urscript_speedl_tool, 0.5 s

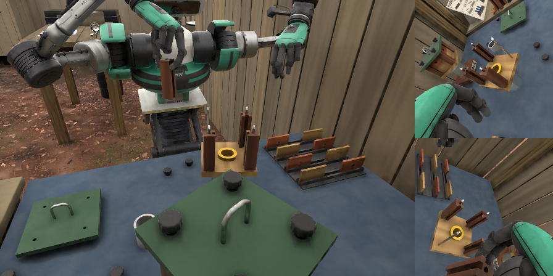R -98 160 630, -6 99 -12, 93 1 -38, 23, tips 16 27 124, 23 65 125, 7 66 125, -10 42 56, -22 42 51. L 233 217 757, 10 99 -10, 64 1 77, 44, tips 15 -17 124, 24 -76 125, 6 -76 125, -10 -40 66, -21 -39 59. Base. Camera 513, 0 51 86, 100 0 0

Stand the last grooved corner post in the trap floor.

speedl(in_tool([0.027, 0.095, -0.006, 0.16, 0.01, 1.08]), a=5) # right
rq_move(232) # right
set_thumb([0.000, 0.000, 0.000]) # right
set_index([0.000, 0.000, 0.000]) # right
set_middle([0.000, 0.000, 0.000]) # right
set_ring([0.000, 0.000, 0.000]) # right
set_little([0.000, 0.000, 0.000]) # right
speedl(in_tool([0.000, 0.000, 0.000, 0.00, 0.00, 0.00]), a=5) # left
rq_move(138) # left
set_thumb([0.000, 0.000, 0.000]) # left
set_index([0.000, 0.000, 0.000]) # left
set_middle([0.000, 0.000, 0.000]) # left
set_ring([0.000, 0.000, 0.000]) # left
set_little([0.000, 0.000, 0.000]) # left
set_base([0.000, 0.000, 0.000])
